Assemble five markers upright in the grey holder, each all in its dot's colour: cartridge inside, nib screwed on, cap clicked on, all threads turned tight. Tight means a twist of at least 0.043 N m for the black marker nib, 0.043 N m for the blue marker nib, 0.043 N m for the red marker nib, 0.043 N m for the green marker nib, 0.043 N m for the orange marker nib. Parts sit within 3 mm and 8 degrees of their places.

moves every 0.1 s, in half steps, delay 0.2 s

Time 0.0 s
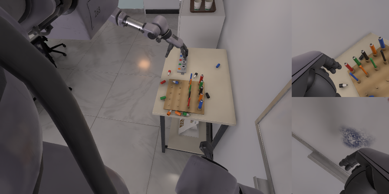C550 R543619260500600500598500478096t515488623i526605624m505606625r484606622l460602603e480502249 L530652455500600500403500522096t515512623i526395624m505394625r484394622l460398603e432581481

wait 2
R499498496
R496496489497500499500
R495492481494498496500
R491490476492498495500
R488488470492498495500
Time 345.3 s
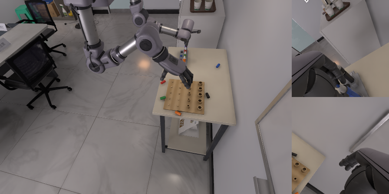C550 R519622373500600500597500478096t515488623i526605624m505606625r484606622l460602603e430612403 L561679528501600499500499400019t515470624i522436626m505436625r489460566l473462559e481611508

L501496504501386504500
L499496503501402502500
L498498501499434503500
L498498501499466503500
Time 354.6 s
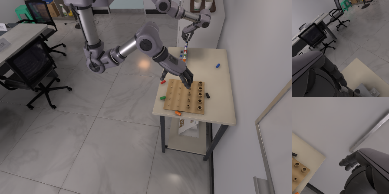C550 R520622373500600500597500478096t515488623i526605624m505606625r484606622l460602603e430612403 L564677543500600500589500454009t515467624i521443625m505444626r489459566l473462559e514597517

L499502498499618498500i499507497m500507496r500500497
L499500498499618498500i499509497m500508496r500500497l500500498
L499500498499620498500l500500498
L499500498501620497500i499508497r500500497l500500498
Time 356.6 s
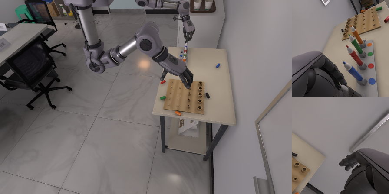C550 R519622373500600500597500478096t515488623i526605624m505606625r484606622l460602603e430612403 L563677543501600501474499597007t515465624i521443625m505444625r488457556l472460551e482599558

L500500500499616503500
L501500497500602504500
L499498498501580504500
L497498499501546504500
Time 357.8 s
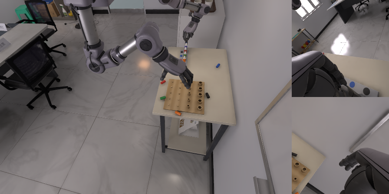C550 R520622373500600500597500478096t515488623i526605624m505606625r484606622l460602603e430612403 L564677543500600500575500566007t515465624i521443625m505443626r488457556l472460551e520590534

L501500502500486500500m500499500
L500500500500468500500t500501500i500500499m500499500
L498500501500444500500t500502500i500499500m500498500
L496502501500414500500t500505500i501495500m500494500r500500501l500500501
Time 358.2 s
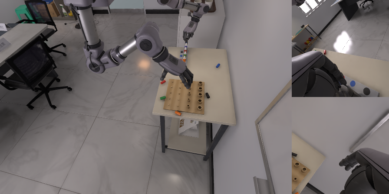C550 R520622373500600500597500478096t515488623i526605624m505606625r484606622l460602603e430612403 L564677543500600500569500572010t515466624i521441625m505442626r488457556l472461551e518591535

L496502501499392498500r500501505l500501504
L496500500499384498500t500503500r500503506l500501506
L497498497497380499500t501500500r500503507l500501506
L499500496497378499500t500499500r500501505l500501505
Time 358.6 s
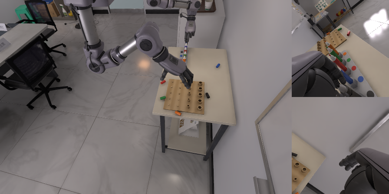C550 R519622373500600500597500478096t515488623i526605624m505606625r484606622l460602603e430612403 L563678543500600502502498600019t515471624i522436625m505437626r488459560l473462554e495598552

L499500496497378499500r500500504
L499500496499386496500
L500498494499396496500
L500498496500400496500r500500501
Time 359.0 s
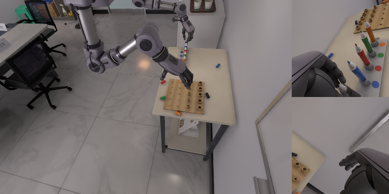C550 R519622373500600500597500478096t515488623i526605624m505606625r484606622l460602603e430612403 L563678543498600501432498573019t515470624i522436625m505436626r489460565l473463559e477600559

L503500497501400497500
L503500497501398497500
L503500497502394499500
L503500497502392499500
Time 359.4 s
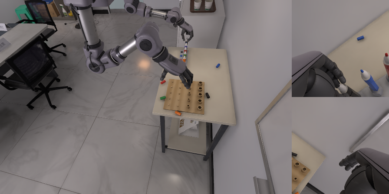C550 R519622373500600500597500478096t515488623i526605624m505606625r484606622l460602603e430612403 L563677542499600499401499510019t515470624i522436625m505436626r489460566l473463559e463605550

L503500497504388499500
L504500499504382499500
L504500499504378499500
L504498499503378501500
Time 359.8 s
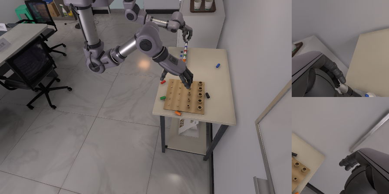C550 R519622373500600500597500478096t515488623i526605624m505606625r484606622l460602603e430612403 L563677542499600499423499437019t515470624i522436625m505436626r489460566l473463559e463611532

L504498500503380501500
L504498500503378501500
L503498501501380502500
L501498502501380502500
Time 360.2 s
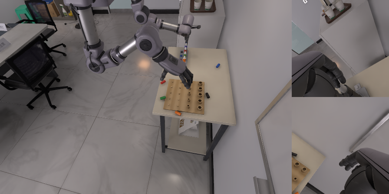C550 R519622373500600500597500478096t515488623i526605624m505606625r484606622l460602603e430612403 L564678542501600499510499401019t515470624i522436625m505436626r489460566l473463559e486610517

L501496504501380504500
L501496502500384504500
L501496502499396503500
L498498501499416503500
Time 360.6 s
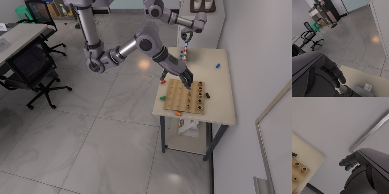C550 R520622373500600500597500478096t515488623i526605624m505606625r484606622l460602603e430612403 L564678542501600500581499442019t515470624i522436625m505436626r489460566l473463559e510600517

L497498499499450503500
hold
hold
hold
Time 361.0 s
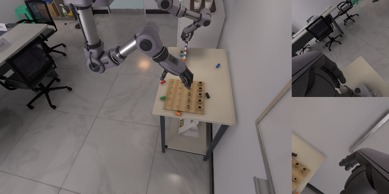C550 R520622373500600500597500478096t515488623i526605624m505606625r484606622l460602603e430612403 L564677543500600500598500478019t515470624i522436625m505436626r489460566l473463559e519593519

L500500500500500500500
hold
L500500500t500497500i500503500m500505499
L500500500500504500500t500495500i500505500m500506499
L502500499500506500500
L500500500500506500500t500496500i500505500m500505500
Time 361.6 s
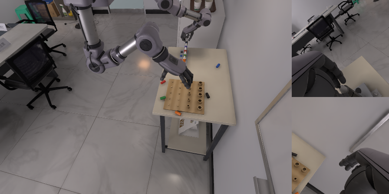C550 R519622373500600500597500478096t515488623i526605624m505606625r484606622l460602603e430612403 L564677542500600500598500478016t515469624i522437625m505438625r489460566l473463559e519593519

L500500500500506500500t500496500i500505500m500504500
L500500500500508500500t501500500i500505500m500505500
L500500500500520500500t501497499i500501499m500501499
L501502497500542500500t501491497i500503498m500502498r500500498l500500499
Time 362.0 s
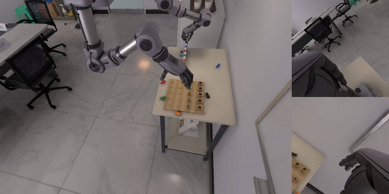C550 R519622373500600500597500478096t515488623i526605624m505606625r484606622l460602603e430612403 L564677543500600500597500474008t515466625i521442626m505443625r489460566l473463559e519594519

L499502498500570500500t501485495i500505498m500503498r500500497l500500497
L499502498500596500500t501485495i499507498m500505498
L499502498502612499500r500500497
L499502496501620497500i499509497m500506497r500500497l500500498
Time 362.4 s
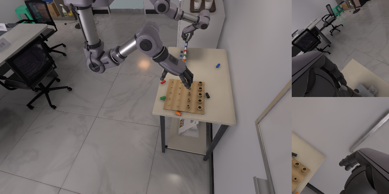C550 R520622373500600500597500478096t515488623i526605624m505606625r484606622l460602603e430612403 L564677542500600499585500447006t515464624i521442625m505444625r489460565l473463558e512598517

L497502499499620498500l500500498
L497502499499622498500r500500497l500500498
L497500499499620498500m500505498l500499498
L497500499499620498500r500499497l500499498
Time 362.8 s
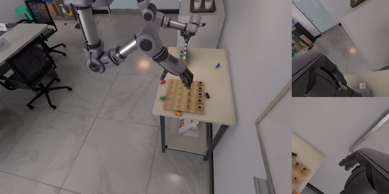C550 R519622373500600500597500478096t515488623i526605624m505606625r484606622l460602603e430612403 L564677542499600499506499400005t515463624i521442626m505445624r489460561l473463555e483611518

L498502501499620498500
L498502501499618498500
L498502501499620498500r500499498l500499498
L496502501497614499500
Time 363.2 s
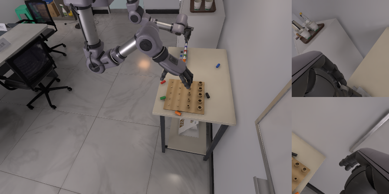C550 R519622373500600500597500478096t515488623i526605624m505606625r484606622l460602603e430612403 L564678542499600500429499430005t515463624i521442626m505445625r488459558l473462553e465611530

L498500501497610499500
L499500503497604499500
L499502503496602500500
L499502503496600501500
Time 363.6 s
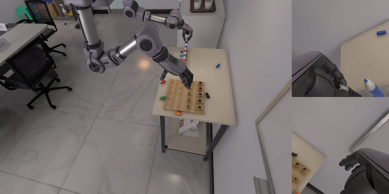C550 R519622373500600500597500478096t515488623i526605624m505606625r484606622l460602603e430612403 L563678542499600502400499503005t515463624i521442626m505445625r488458556l472461551e462606547

L499500503496598501500
L500500500496604501500
L501502502496612501500
L501500502496616501500
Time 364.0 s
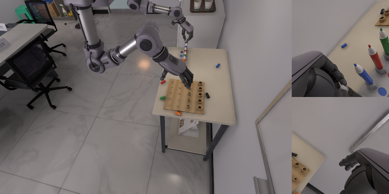C550 R520622373500600500597500478096t515488623i526605624m505606625r484606622l460602603e430612403 L563678542500600502421499562005t515463624i521442625m505445624r488458556l472461551e470601557

L501500502499618503500
L502500499499620503500
L502500499499620503500
L502500499500612504500
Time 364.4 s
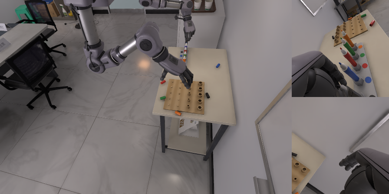C550 R519622373500600500597500478096t515488623i526605624m505606625r484606622l460602603e430612403 L563678543501600501503499600005t515463624i521442625m505445624r488458556l472461551e498598550

L499500498500594504500
L499498496501566504500
L499498498501532502500
L498500501501510502500
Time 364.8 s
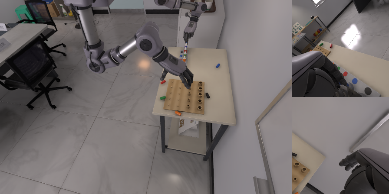C550 R520622373500600499597500478096t515488623i526605624m505606625r484606622l460602603e430612403 L564678543501600499570500572005t515463624i521442625m505445625r488458556l472461551e519590535

hold
hold
hold
hold
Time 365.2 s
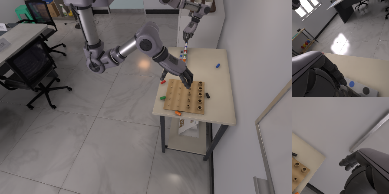C550 R520622373500600500597500478096t515488623i526605624m505606625r484606622l460602603e430612403 L564678543500600500576500566005t515463624i521442625m505445625r488458556l472461551e521589533

L500500500500496500500t500490497i500507498m500503499r500499500l500499500
L500500500500494500500t500497499i500502499m500501499
L500500500500492500500t500501500i500499500m500499500r500501500l500501500
L500500500500488500500r500501500l500501500
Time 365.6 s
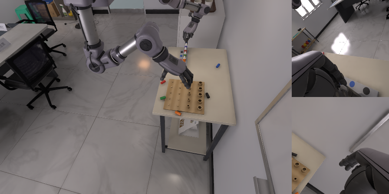C550 R519622373500600500597500478096t515488623i526605624m505606625r484606622l460602603e430612403 L564678543500600500574500567005t514464624i521442626m505445625r488458556l472460551e521589533

L498500501500468500500t500501500i500499500m500499500
L498500501500444500500i500499500m500499500
L496502501500414500500t500503500i500497500m500497500
L498502501500392500500t501506500i501494500m500493500r500501503l500501502
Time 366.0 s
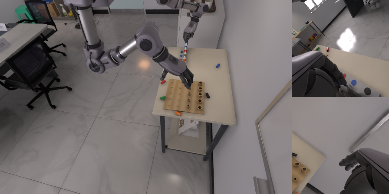C550 R520622373500600500597500478096t515488623i526605624m505606625r484606622l460602603e430612403 L564678543500600500557500582009t514466624i522441626m505443625r488458556l473461551e514593539

L496500500500380500500i500495500m500491500r500501505l500501505
L495500498499380498500t500502500i500498500m500492501r500502506l500501506
L497500497499378498500m500494501r500501506l500500506
L499500496497380497500t500499500m500500501r500500505l500500504
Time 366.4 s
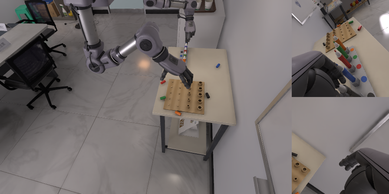C550 R519622373500600500597500478096t515488623i526605624m505606625r484606622l460602603e430612403 L563678543499600502480498598021t515471624i522435626m505435625r489460560l473462555e489599555

L500500496499386496500m500502500
L500500496499394496500m500503500
L502500495500400496500r500500501
L503498497501400497500
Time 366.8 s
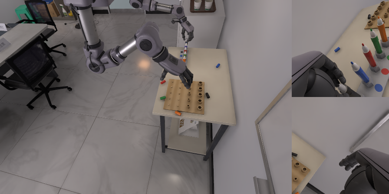C550 R519622373500600500597500478096t515488623i526605624m505606625r484606622l460602603e430612403 L563678543498600500420498560020t515470624i522436626m505435625r489460565l473462559e472601558

L500500496501398497500
L501500497501394497500
L503500497502390499500
L505500496502386499500
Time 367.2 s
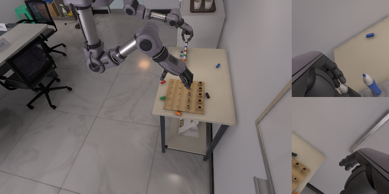C550 R519622373500600500597500478096t515488623i526605624m505606625r484606622l460602603e430612403 L563678542499600499400499492019t515470624i522436626m505436625r489460566l473462559e461607545

L506500498504382499500
L504500499504380500500
L504498499503380501500
L504498500503380501500
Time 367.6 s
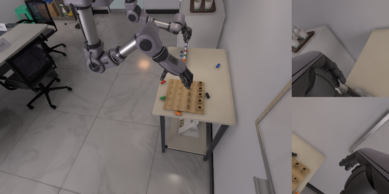C550 R519622373500600500597500478096t515488623i526605624m505606625r484606622l460602603e430612403 L563678542500600499447499415019t515470624i522436626m505436625r489460566l473462559e470612524

L504498500503378501500
L503498501501380502500
L503496501501378502500
L501496504501378504500
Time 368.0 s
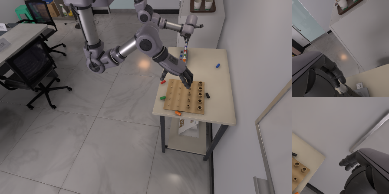C550 R519622373500600500597500478096t515488623i526605624m505606625r484606622l460602603e430612403 L564678542501600499530499405019t515470624i522436626m505436625r489460566l473462559e492608516

L501498502501384504500
L501498502501398502500
L498496501499418503500
L498496501499450503500
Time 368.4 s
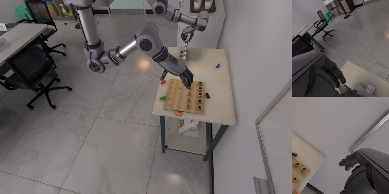C550 R520622373500600500597500478096t515488623i526605624m505606625r484606622l460602603e430612403 L564678542501600501590499457019t515470624i522436626m505436625r489460566l473462559e515597517

L500498500
hold
hold
hold
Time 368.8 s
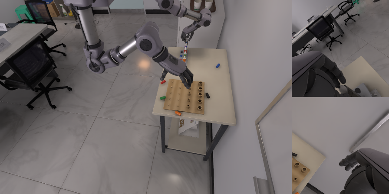C550 R519622373500600500597500478096t515488623i526605624m505606625r484606622l460602603e430612403 L564678542500600500598500478019t515470624i522436626m505436625r489460566l473462559e520592519

hold
L500500500500502500500t500497500i500504500m500504500
L500500500500504500500t500496500i499506500m500505500
L500500500500506500500t500496500i499506500m500505500
L500500500500506500500t500496500i499506500m500505500
L500500500500506500500t500496500i499506500m500505500
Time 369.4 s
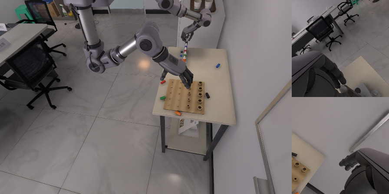C550 R519622373500600500597500478096t515488623i526605624m505606625r484606622l460602603e430612403 L564678543500600500597500477014t515468624i522439626m505439625r489460566l473462559e520593519

L500500500500512500500t500501500i500502499m500505500
L499502498500532500500t500497499i500503499m500502499
L499502498500556500500t501490497i500505498m500503498r500500498l500500499
L499502498500584500500t501483495i499507498m500504497r500500497l500500497
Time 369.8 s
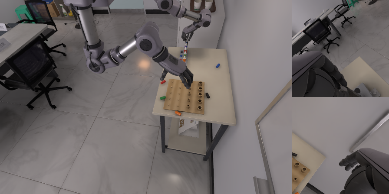C550 R520622373500600500597500478096t515488623i526605624m505606625r484606622l460602603e430612403 L564677543500600500595500468009t515468625i521444626m505444626r489460566l473462559e517595518

L499502498499606498500i499507497m500506497
L499502496499618498500i499509497m500508496r500500497
L497502497502620499500m500509496r500500497l500500498
L499502498502620499500t502486495l500500498
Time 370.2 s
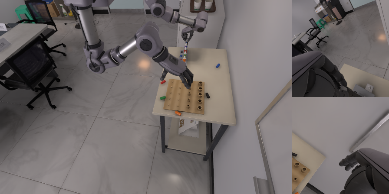C550 R519622373500600500597500478096t515488623i526605624m505606625r484606622l460602603e430612403 L564678542500600499557499418007t515465624i521444626m505442626r489460563l473462556e499606516

L497502499499620498500i499508497r500500497l500500498
L497502499499620498500l500499498
L496502500499620498500r500499497l500499498
L497502499497618499500
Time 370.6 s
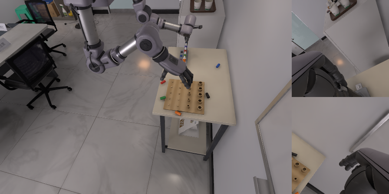C550 R520622373500600500597500478096t515488623i526605624m505606625r484606622l460602603e430612403 L564678542499600500474500403007t515465624i521445626m505443626r489460560l473462554e475612521

L497502499497620499500r500499498l500499498
L496502501497618499500
L496502501497614499500
L496502501497608499500r500499499l500499499
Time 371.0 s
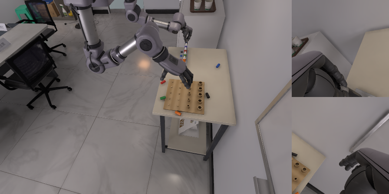C550 R519622373500600500597500478096t515488623i526605624m505606625r484606622l460602603e430612403 L564678542499600501410499456007t515465624i521445626m505443626r488459557l472461552e462610536

L498502501497602499500
L499502503496602500500
L499502503496600501500
L497502503496600501500
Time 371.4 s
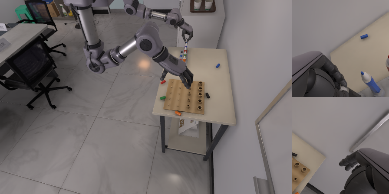C550 R519622373500600500597500478096t515488623i526605624m505606625r484606622l460602603e430612403 L563678542500600502405500530007t515465624i521445626m505443626r488458556l472460551e465604553

L498502501499608503500
L499502503499614503500
L499502503497622503500
L499502503497620503500
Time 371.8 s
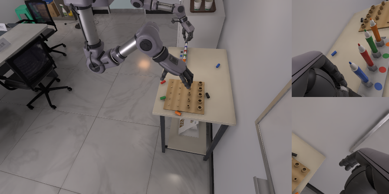C550 R519622373500600500597500478096t515488623i526605624m505606625r484606622l460602603e430612403 L563678542501600502452499587007t515465624i521445626m505443626r488458556l472460551e482599558

L501502502499618503500
L500502500499616503500
L499500498500604504500
L499500498501584504500
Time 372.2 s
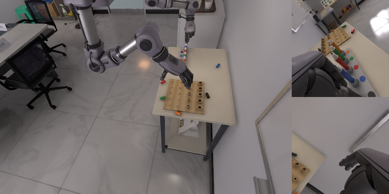C550 R520622373500600499597500478096t515488623i526605624m505606625r484606622l460602603e430612403 L564678543502600500525499597007t515465624i521445626m505443626r488458556l472460551e502597548

L499500498501548504500
hold
L498498501503504501500
hold
